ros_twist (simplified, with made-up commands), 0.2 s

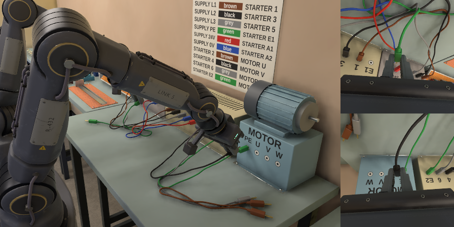R 555 -317 111, 62 9 -78, -15 99 0, 12. L 535 166 109, 44 24 -87, -48 88 0, 12. Base. Camera 6 -831 526, 52 76 -39, 83 -56 0

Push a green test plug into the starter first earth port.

right_twist: {linear: {x: 0.077, y: -0.146, z: -0.023}, angular: {x: 0.01, y: 0.00, z: -0.37}}
right_gripper: {position: 0.000}
left_twist: {linear: {x: 0.131, y: -0.085, z: -0.008}, angular: {x: 0.01, y: 0.02, z: -1.13}}
left_gripper: {position: 0.000}
cmd_vel: {linear: {x: 0.000, y: 0.000}, angular: {z: 0.00}}
